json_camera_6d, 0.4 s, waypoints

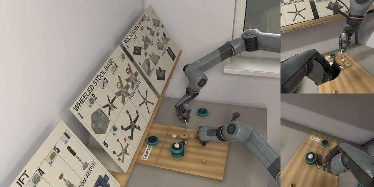R 227 129 1529, 25 95 20, -81 10 58, 0, tips 17 38 124, 25 59 125, 6 51 121, -13 42 59. L 294 203 1404, 5 46 88, 97 19 -16, 8, tips 17 -34 123, 24 -58 125, 6 -58 125, -13 -42 57. Base. Camera 1956, -10 -80 -59
{"right": {"position": [0.227, 0.129, 1.529], "rotation": [-0.534, 0.306, -0.788, -0.806, 0.096, 0.584], "gripper": 0.000, "thumb": [0.017, 0.038, 0.124], "index": [0.025, 0.059, 0.125], "middle": [0.006, 0.051, 0.121], "ring": [-0.013, 0.042, 0.059]}, "left": {"position": [0.294, 0.203, 1.404], "rotation": [0.239, -0.866, 0.439, 0.970, 0.188, -0.156], "gripper": 0.008, "thumb": [0.017, -0.034, 0.123], "index": [0.024, -0.058, 0.125], "middle": [0.006, -0.058, 0.125], "ring": [-0.013, -0.042, 0.057]}, "base": [0.000, 0.000, 0.000]}

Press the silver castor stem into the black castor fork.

{"right": {"position": [0.231, 0.087, 1.444], "rotation": [-0.713, 0.080, -0.697, -0.629, 0.367, 0.685], "gripper": 0.000, "thumb": [0.020, 0.051, 0.120], "index": [0.024, 0.046, 0.119], "middle": [0.006, 0.051, 0.121], "ring": [-0.013, 0.041, 0.058]}, "left": {"position": [0.283, 0.137, 1.335], "rotation": [0.155, -0.986, 0.064, 0.988, 0.156, 0.011], "gripper": 0.000, "thumb": [0.021, -0.065, 0.109], "index": [0.024, -0.040, 0.117], "middle": [0.006, -0.042, 0.116], "ring": [-0.013, -0.041, 0.057]}, "base": [0.000, 0.000, 0.000]}
